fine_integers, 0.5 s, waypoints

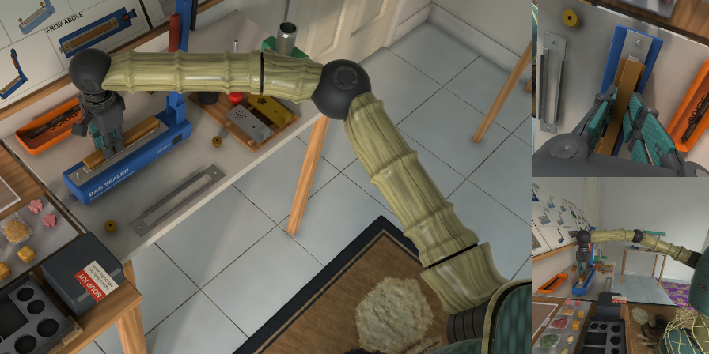R 941 -245 104, -1 -4 -100, 97 -25 0, 21. Base. Camera 307 359 1172, 22 -55 -81, -86 -50 10
94072,-24537,10442,24580,19077,-489,2073,0,0,0

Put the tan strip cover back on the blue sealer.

94301,-23508,10293,24394,19094,-397,1591,10,0,4
